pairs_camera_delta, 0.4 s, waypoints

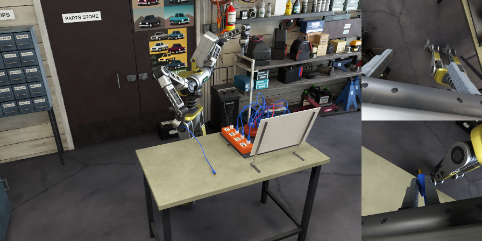R -37 37 2125, -23 47 85, 45 -72 53, 14. L 533 -570 2475, 4 89 45, -42 42 -80, 110. Base. Camera 1151, -4 -89 -45

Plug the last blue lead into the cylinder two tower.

R: position x=+132 y=-50 z=+53 rotation rx=+4.7 ry=+8.6 rz=-4.4 grip=-14 | L: position x=+0 y=+0 z=+0
